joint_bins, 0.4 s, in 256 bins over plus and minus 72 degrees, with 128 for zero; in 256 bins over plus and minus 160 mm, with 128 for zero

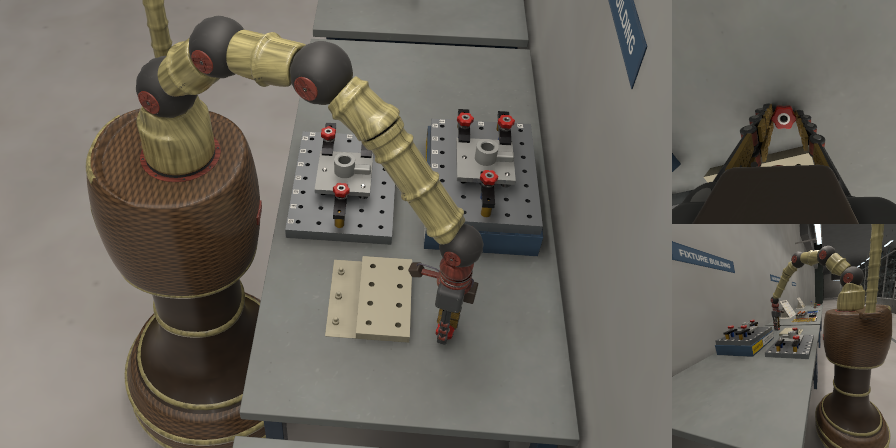R joints 27 45 27 66 1 42 -12, 651 -309 28, -1 1 -100, -26 -97 -1, 37. Torso joints 272. Base. Camera 494 -1280 1427, -5 67 -74, 100 8 0

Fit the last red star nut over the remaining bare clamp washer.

126 118 131 137 128 126 114 52 128 128 128 128
